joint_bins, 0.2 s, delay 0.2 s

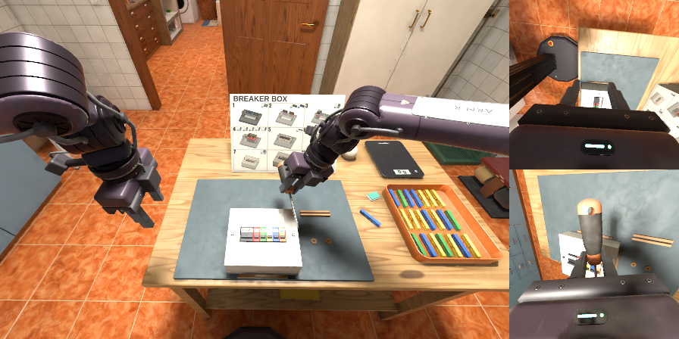R joints 108 42 -114 103 -54 20 -35, 493 -90 178, 1 40 -92, 18 -90 -39, 26. L joints 136 58 -116 131 -83 27 70, 364 214 275, 0 -4 -100, 100 0 0, 53. Torso joints 751. Base. Camera 135 1 651, 67 1 -74, 1 -100 0

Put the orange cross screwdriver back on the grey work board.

124 114 130 108 115 129 162 0 128 126 129 127 127 129 128 122 127 128 128 128
